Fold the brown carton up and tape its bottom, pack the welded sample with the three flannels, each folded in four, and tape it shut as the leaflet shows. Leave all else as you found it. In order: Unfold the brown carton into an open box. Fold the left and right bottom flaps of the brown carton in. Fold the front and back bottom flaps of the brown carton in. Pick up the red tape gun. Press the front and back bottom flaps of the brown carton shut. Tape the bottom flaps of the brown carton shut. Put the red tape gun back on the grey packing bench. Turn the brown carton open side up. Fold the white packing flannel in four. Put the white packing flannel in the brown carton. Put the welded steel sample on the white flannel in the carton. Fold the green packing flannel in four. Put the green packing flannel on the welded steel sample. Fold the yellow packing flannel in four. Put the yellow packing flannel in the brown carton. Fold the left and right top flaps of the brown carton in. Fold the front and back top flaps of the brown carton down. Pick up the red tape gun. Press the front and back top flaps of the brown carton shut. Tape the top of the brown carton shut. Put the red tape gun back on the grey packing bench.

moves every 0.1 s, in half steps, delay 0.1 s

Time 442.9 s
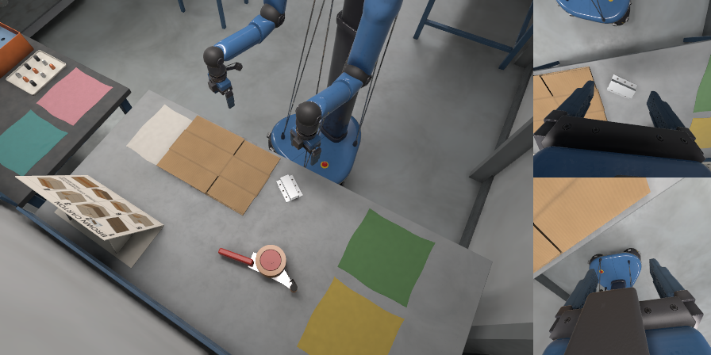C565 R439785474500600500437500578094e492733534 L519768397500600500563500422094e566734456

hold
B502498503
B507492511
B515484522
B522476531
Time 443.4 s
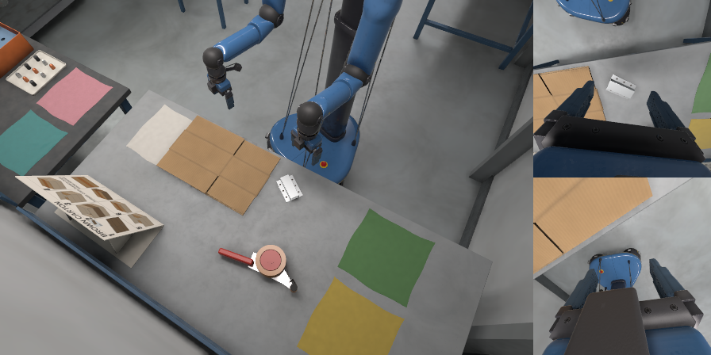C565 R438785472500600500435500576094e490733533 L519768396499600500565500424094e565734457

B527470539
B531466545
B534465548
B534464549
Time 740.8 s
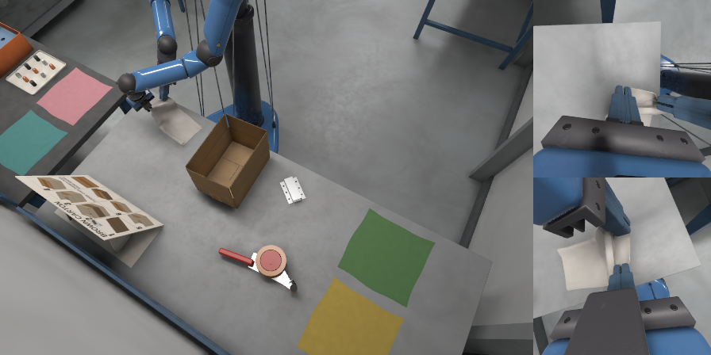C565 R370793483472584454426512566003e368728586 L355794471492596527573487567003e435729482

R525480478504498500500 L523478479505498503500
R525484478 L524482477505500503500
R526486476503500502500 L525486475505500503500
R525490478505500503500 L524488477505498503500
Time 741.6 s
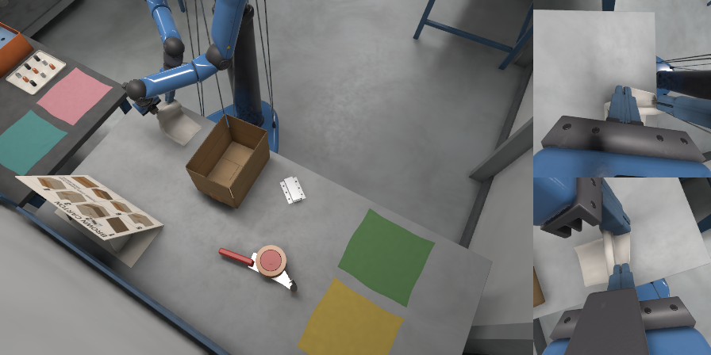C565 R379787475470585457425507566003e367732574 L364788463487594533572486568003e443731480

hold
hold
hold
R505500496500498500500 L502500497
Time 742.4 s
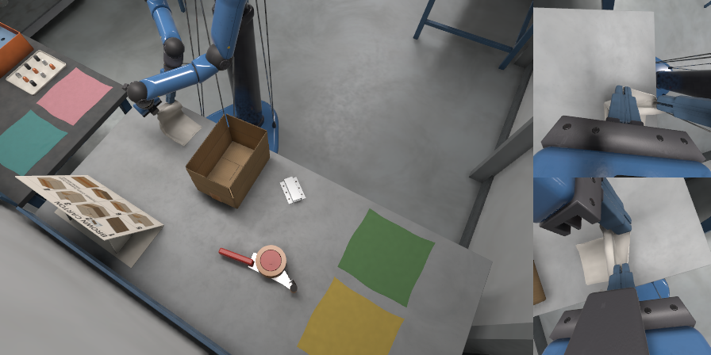C565 R380787474472586458423507564003e368733573 L365788462486593535572485568003e443731480

R523502481506490499500 L523500479508496503500
R526504481506490499500 L523498479510496504500
R523504481507490497500 L523500479508498503500
R520506482506492499500 L520502479508498503500
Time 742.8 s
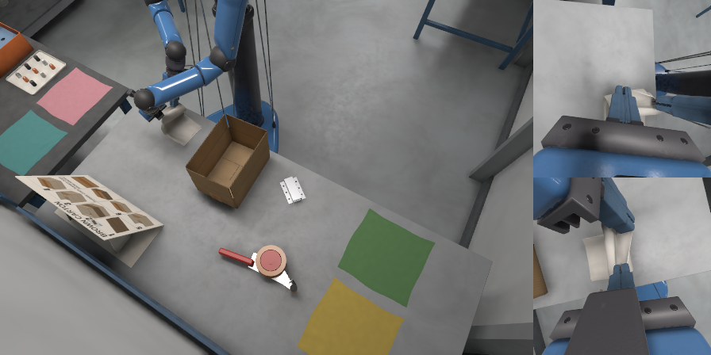C565 R384788470475588459419505559003e369734568 L369788458483590539571483568003e447732478

R521512485504494500500 L520506479507498504500
R521514485504496500500 L522510480507498504500
R521514485506496501500 L520512479505498503500
R521514485 L519514481505498503500
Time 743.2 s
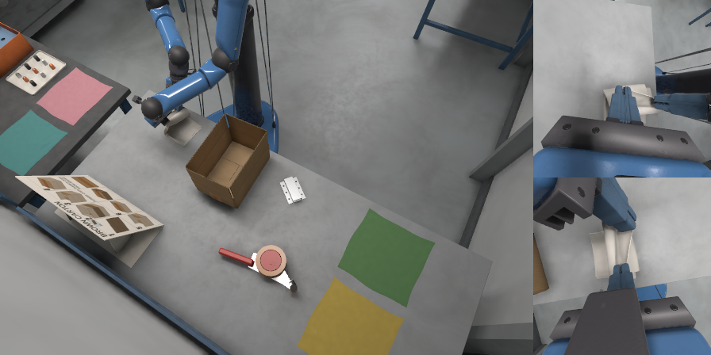C565 R390790466478589461416503554003e371735562 L375789453480587545570481568003e449732477

R518516486503498502500 L519516481505498503500
R516520489506498501500 L516518482504498505500
R516522489506496501500 L515518483504500505500
R516522489 L515520483505500503500
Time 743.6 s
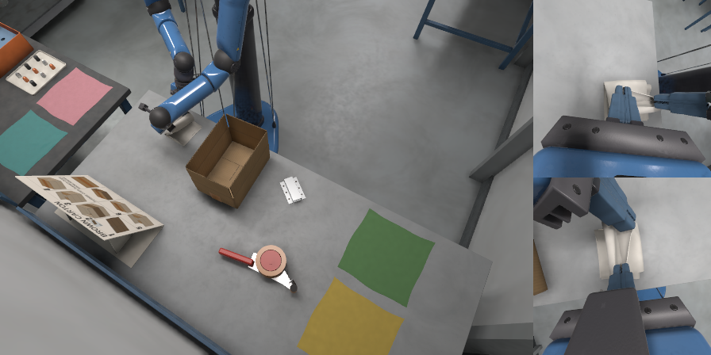C565 R394794462477590464415499553003e374736556 L379793449477584549570480569003e450732475

R515522488503498502500 L515522483505498503500
R512524491505498503500 L512522484504498505500
R512524491506496501500 L511524486502498504500
R511526493506496501500 L510526487503498502500
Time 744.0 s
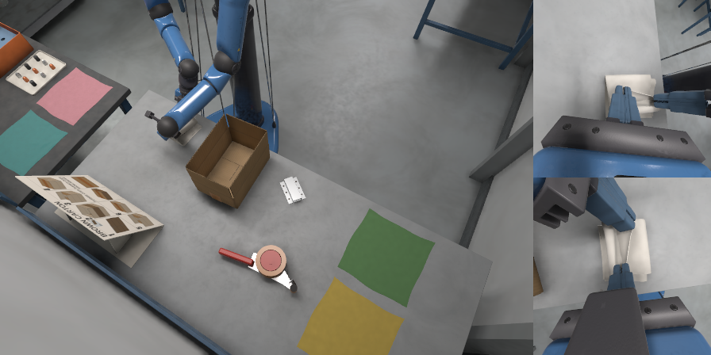C565 R397799459475591466414496551003e376736550 L382798446474581552570479568003e450732473

R510526495505498503500 L509526489504500505500
R509524496503498502500 L508524491502500504500
R508520495504498500500 L506520490503498502500
R506516499 L504514493
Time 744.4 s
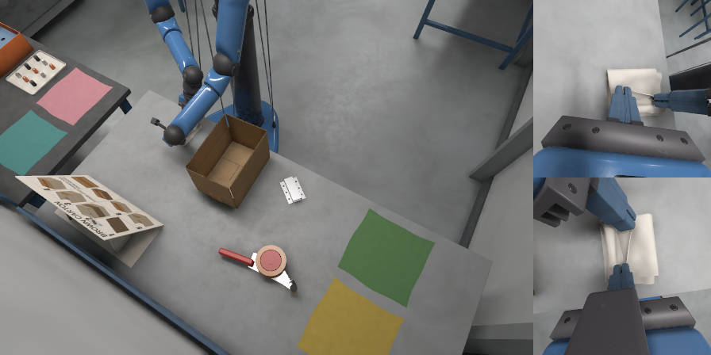C565 R399805457474591469413492548003e378736546 L385804444471579555570479568003e450731470

R504510498502500501500 L503510495
L500504496499500502500
L499500497
hold
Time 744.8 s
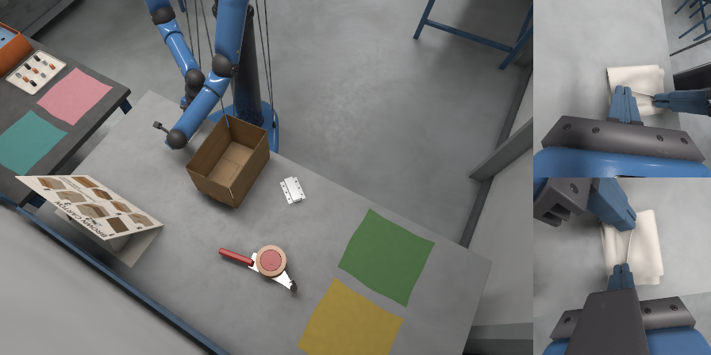C565 R400807457474592470413491548003e380736544 L386806443471578556570478568003e449730468

hold
R497496505 L496494500
R493490507 L492486502
R488482511500502500500 L487478506
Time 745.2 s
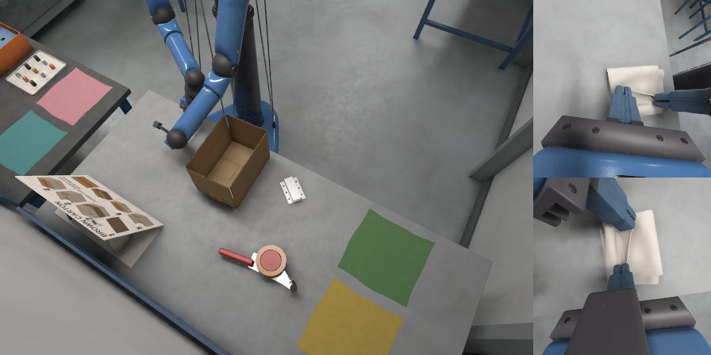C565 R399807457474592470413491548003e379736544 L385806443470578556570479568003e449730468

R486474515 L482474510
R482468517501504503500 L480468513497498501500
R480466518 L478462512
R480466518501502503500 L475462513499498502500
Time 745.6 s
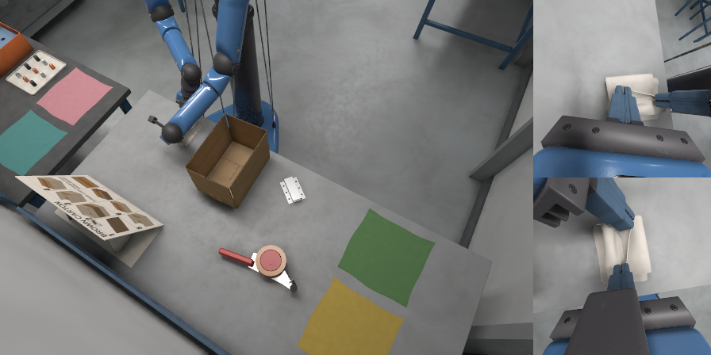C565 R396801459472591470414490550003e378736548 L382800446470578554570479569003e450731471

R476466520500502504500 L474464515498498503500
R476466520500502504500 L473464514
R476468520501500506500 L472464515498498503500
R474468519500500507500 L471464517496496502500
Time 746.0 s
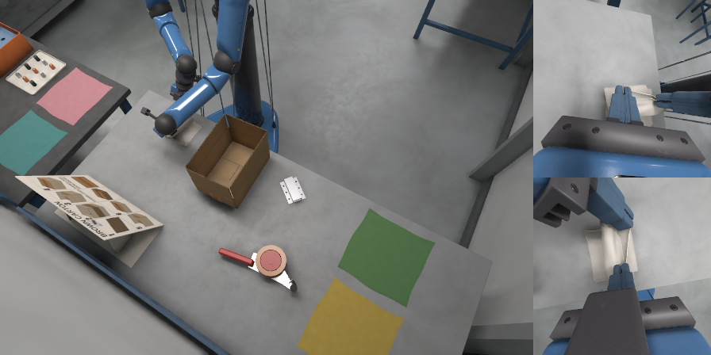C565 R391793463469590469415487550003e375736553 L376792449468578553569481569003e450732474

R473468521500500507500 L472466515496496502500
R472470523502500508500 L471470517496498502500
R469474523503500511500 L467476519498498503500
R465486526503500514500 L463488522498498503500
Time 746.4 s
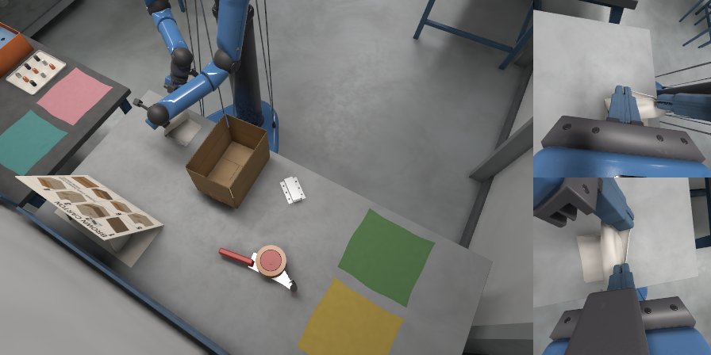C565 R385786467463588469415482550003e373736557 L370786453466579551568484571003e450732476

R464498527505500515500 L463500522
R469510523507500511500 L470510519497498501500
R477516519506500509500 L474516515
R482516514505502508500 L482514510
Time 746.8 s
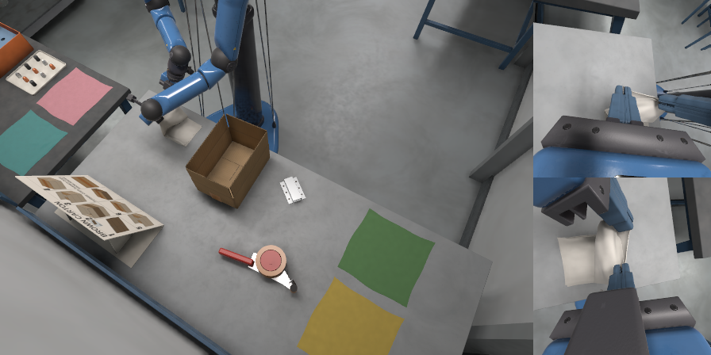C565 R378786471456585472417473549003e372735561 L364786457465579550568485572003e447732477

R488512511504502505500 L489510507
R494506506 L493504503
hold
hold
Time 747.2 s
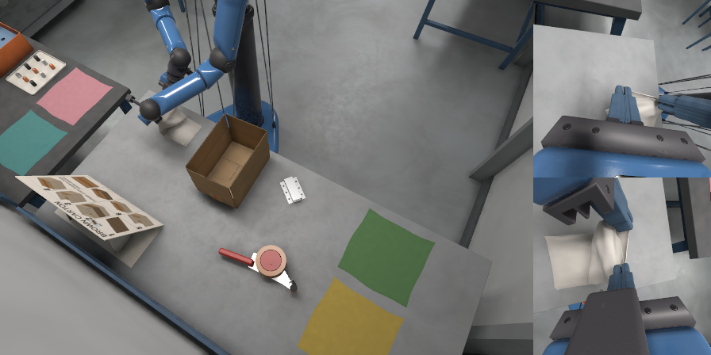C565 R375789473453584474418469549003e371735562 L361789459465579549568485572003e446732477

R501500503500500500500
hold
hold
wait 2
R496494507 L494494501
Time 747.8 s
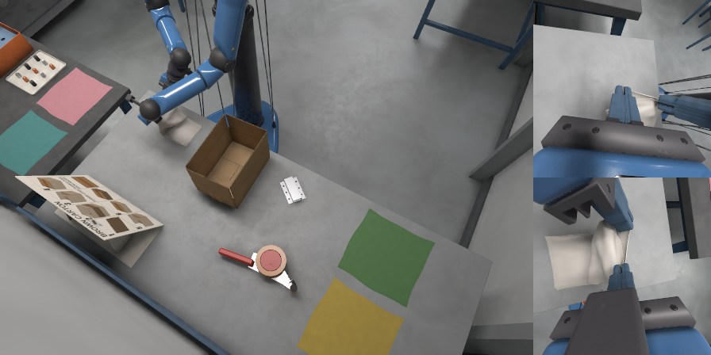C565 R375789473452584474418469548003e371735562 L361789459465579549568485572003e446732477

R490488508 L490488505
R486482510 L486482508
R484478514 L483478508
R483478513 L482478510
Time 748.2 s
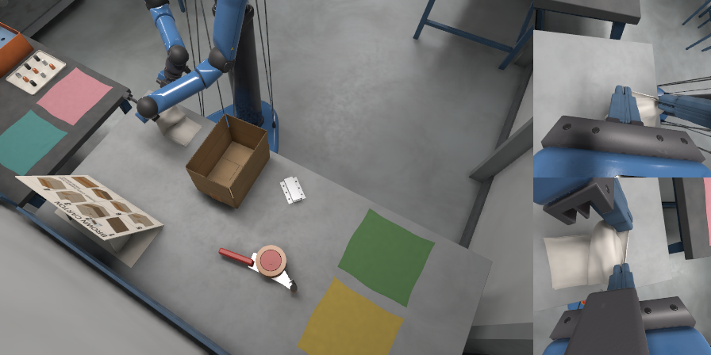C565 R373786475453584474418469548003e371735564 L359786460465579549568485572003e445731477

R482482514 L479480511
R483484513 L482482510
R488488509 L487486506
R493494507 L493492503
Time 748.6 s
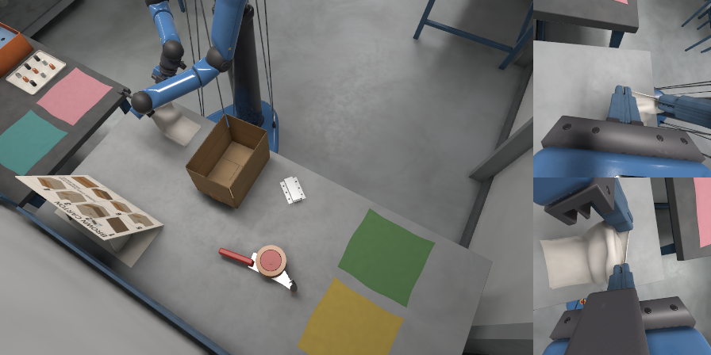C565 R369782477453584473418469548003e370734567 L355782462465580549568485572003e443731477

hold
hold
hold
hold
R502504501502500501500 L499504497500498500500
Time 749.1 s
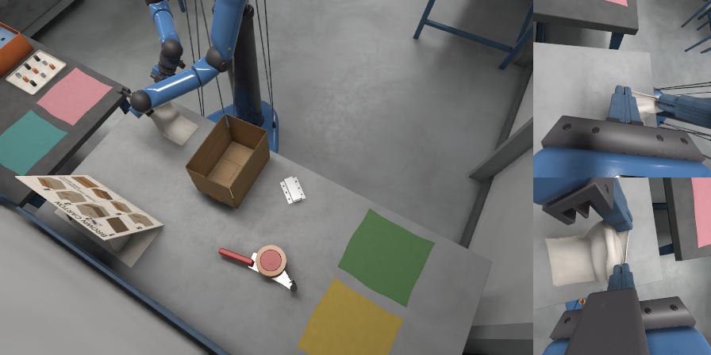C565 R369782477452584474418469548003e370734568 L355782463465579549568485572003e443731477

R502510501502498501500 L502508497501496503500
R503516499502496501500 L504512493501496503500
R506520499502494504500 L507518493501494503500
R508522495504494505500 L509522489502494504500
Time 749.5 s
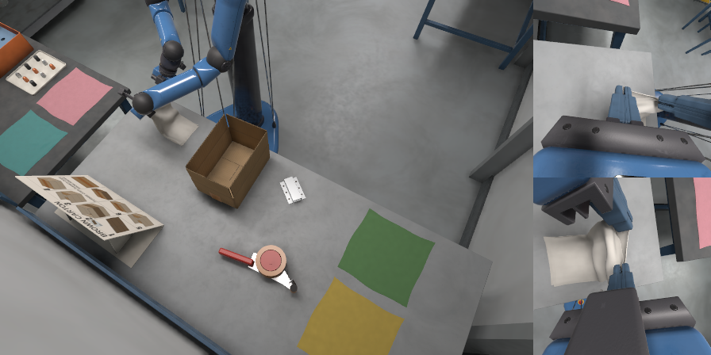C565 R369784477452584473418468547003e370734568 L355784462463579549566485573003e444731477

R511524493504496505500 L512522489504496505500
R515522491504498505500 L516522486504498505500
R519520488505500503500 L518520486504498505500
R521520489505502503500 L518520486504500505500
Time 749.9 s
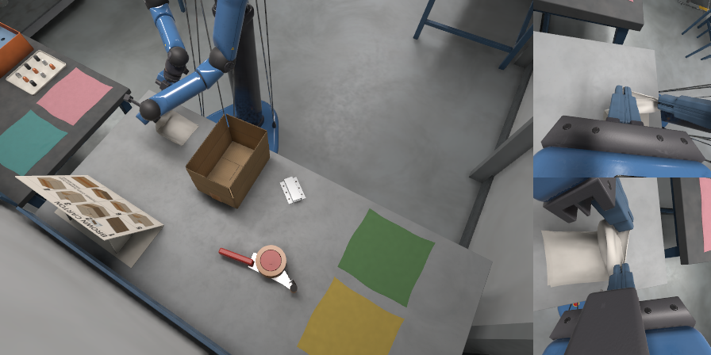C565 R371789475450582473417464543003e371735564 L358788460459576550565485575003e446731477

R521518489504502505500 L518518486504500505500
R519518488505502503500 L518518486502500504500
R519518488506502501500 L521518485502502504500
R521518489 L521518485504502505500
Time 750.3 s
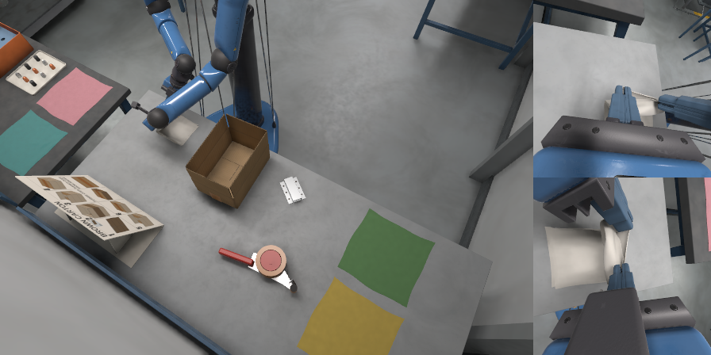C565 R376794472447581477419459543003e373736557 L362793457457573553565485574003e448732475

R522518488504500500500 L519516484505502503500
R522518488506502501500 L519516484503502502500
R522518488 L521516485503502502500
R522518488504502498500 L521516485503502502500
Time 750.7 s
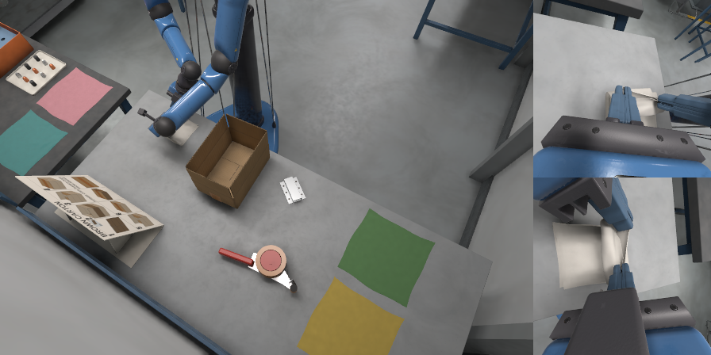C565 R380798469445581480420457542003e376736550 L367797453456570557567484572003e448731473

R522516488 L521516485502502501500
R521514489503502495500 L518514486503502499500
R517512492501502494500 L517512487503502499500
R513510494500502496500 L512508489502502501500
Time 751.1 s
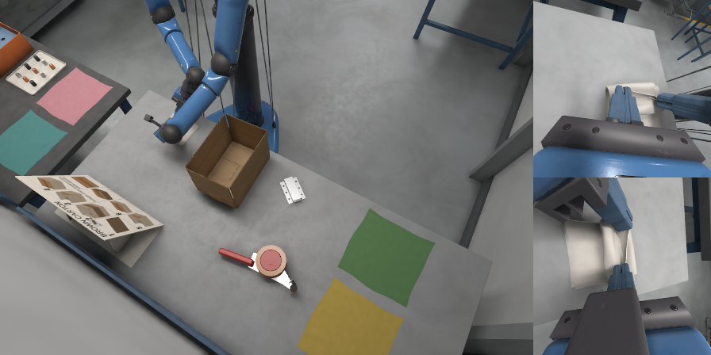C565 R385802466446583482420457542003e379736545 L372801450456567559568482571003e448730470

R509508496 L507504493
R506504499502500497500 L503502495
L501500498
hold
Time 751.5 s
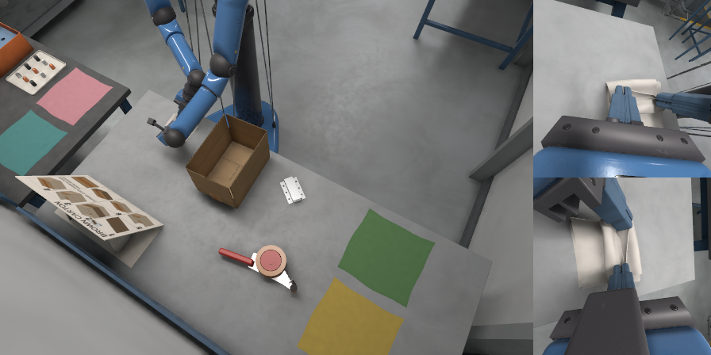C565 R387803464448584483419459542003e380736543 L374802449456566561569482570003e447730468

hold
R508502498497500493500 L503500495499498497500
R519504493495498485500 L507500493498496496500
R521504492494496482500 L510502492498496496500
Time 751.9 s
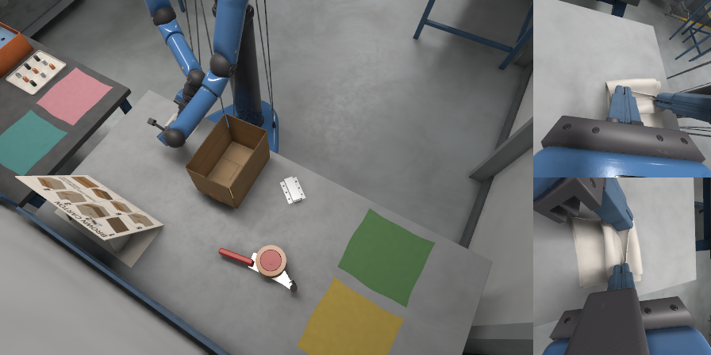C565 R387803464449584483419460542003e380736543 L374802449456567560569482570003e448730468

R519504493494496482500 L510502492498496496500
R511502497
hold
hold
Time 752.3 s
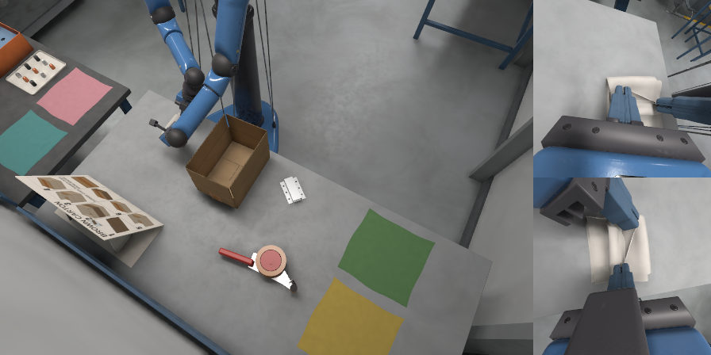C565 R391804462460589478414471542003e379736545 L377803448457569559567480572003e449730469

R502500501501500498504 L497498498497500501510
R501498503501500498509 L497496498
L498494499
R502496504501500498513 L499494497500498500514
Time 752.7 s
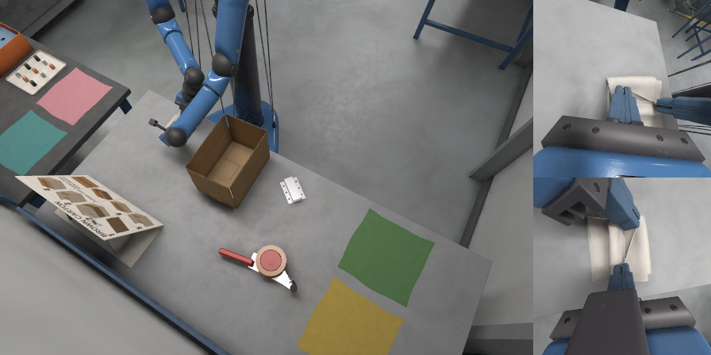C565 R391804462460589478413472541010e379736545 L376803447457569558567481572003e449731470

hold
R500496500 L499498502
R498498499 L499498502
hold
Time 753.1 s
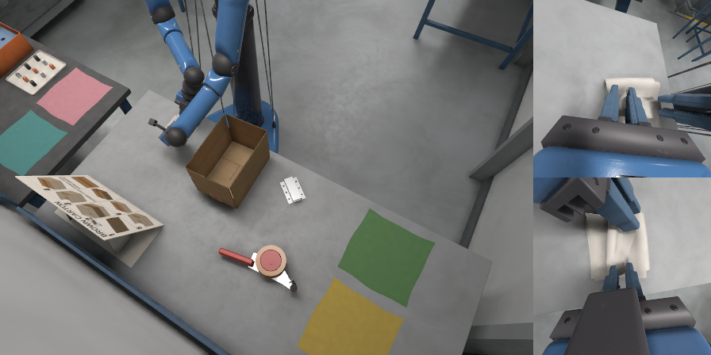C565 R392803462461589478413472541016e379736545 L376802447457569558566481572017e449731470

hold
hold
R499498502497502498503 L497496501497498498500
R497496501494504494509 L493494503493498493503
R492494502490504489500 L489494507489496491500
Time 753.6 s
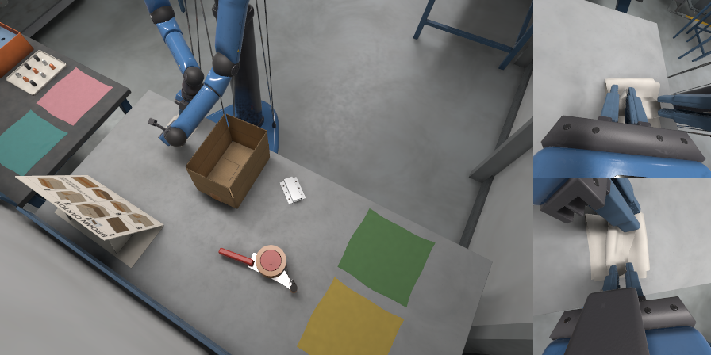C565 R392803462461589478413472541016e379736546 L376802447457569558566481573017e450731470

R489494503488504485518 L484492507487494487500
R489494503486504482500 L483496508484494481500
R490494501484504481510 L480500509481496477496
R493496500482502480500 L482504510481498474500
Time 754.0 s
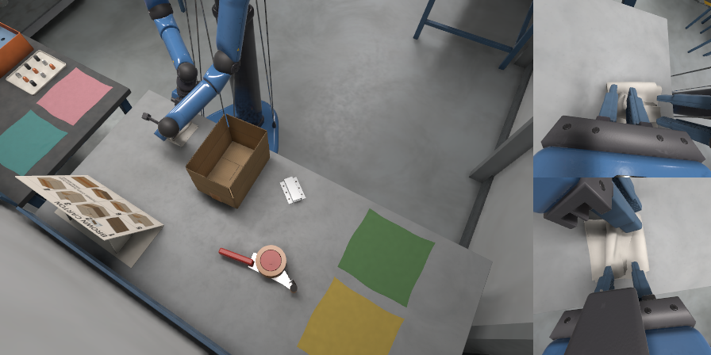C565 R390802462469591472413484546034e376736552 L373801448461578549562482577020e450732474

R497498501482500480510 L482506510484500473494
R498498499482500480500 L482506510485500472500
R499498497482500480508 L485508509485500472500
R498502499484500481500 L489514507484500473497
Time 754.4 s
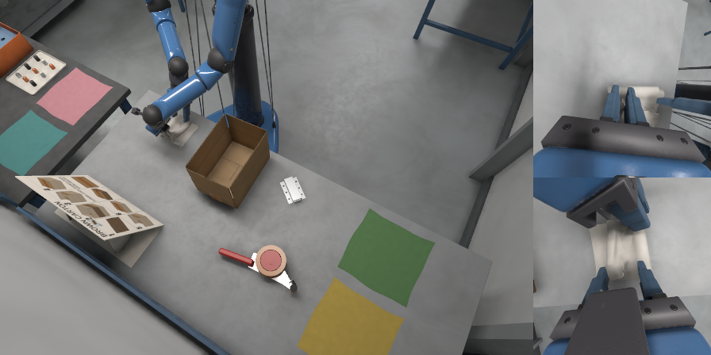C565 R389801462483590460412504548054e373735561 L369802451478590538557481580014e443730475

R500508500484502483503 L495518504485500474496
R500514500490502486500 L499522502488502478500
R503518499494500491500 L501524498491502485500
R503516499496498495500 L504518498492500490500
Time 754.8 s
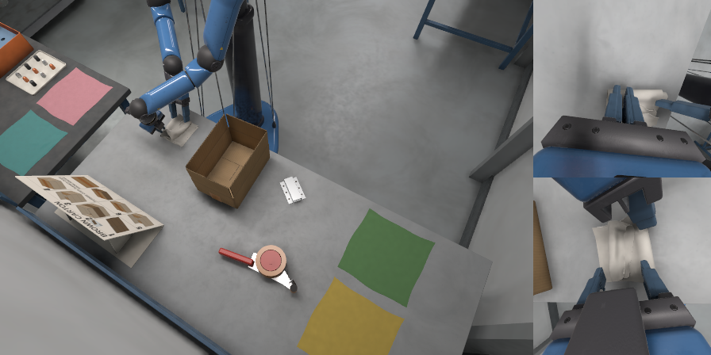C565 R388803462496586449415524547065e372734567 L367806452499597526553479582009e435727474

R503512499498500496500 L503512499495500492500
R500506500499500497500 L500506500498500496497
R500500500
L502500501500500500507
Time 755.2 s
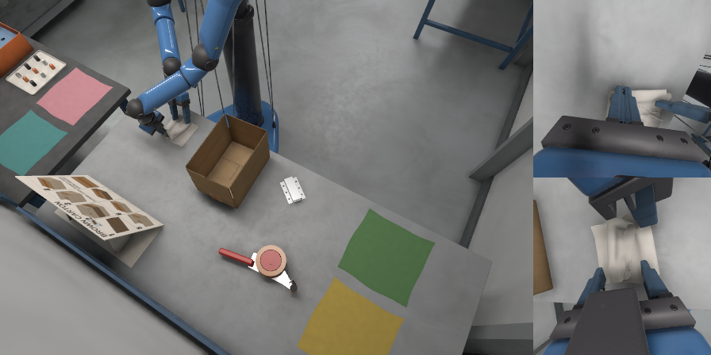C565 R389806462499585448416527546065e373734568 L367809452505597522552479583002e431726474

hold
hold
hold
hold
hold
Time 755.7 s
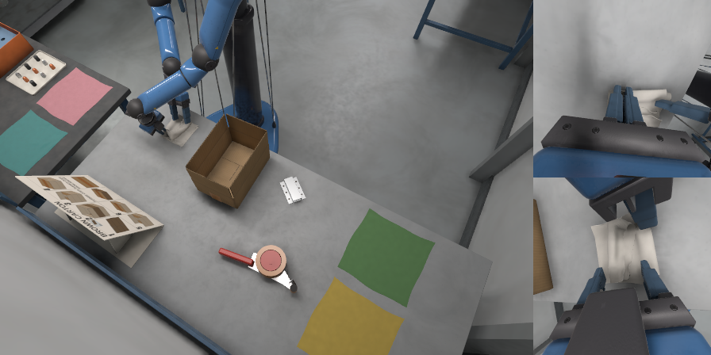C565 R389806462499585448416527546065e373734568 L368809452505597522552479583008e432726474

hold
R503500499 L503498499
R507500497 L505496496
R509500494 L509496494
R512500491 L511494493
